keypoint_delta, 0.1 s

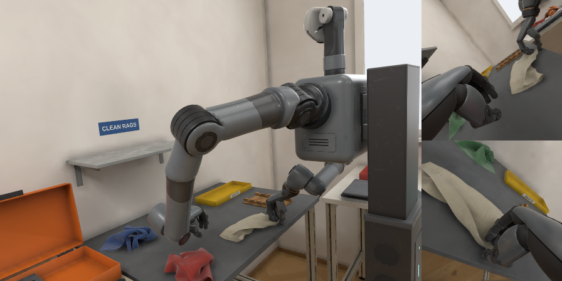R 226 485 1095, 0 100 0, -64 0 77, 15, tips 16 28 124, 25 58 125, 6 60 125, -13 55 121. L -70 444 968, 22 88 43, -39 48 -78, 19, tips 16 -29 123, 25 -65 124, 6 -65 124, -14 -66 121. Base. Camera 502, -1 13 99, 100 8 0

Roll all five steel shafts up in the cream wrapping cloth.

R500504502491500512509500491t500509499i499494500m500494500r501494500 L500500500498502497501498504t500500500i500500500m500500500r500500500 B500500500
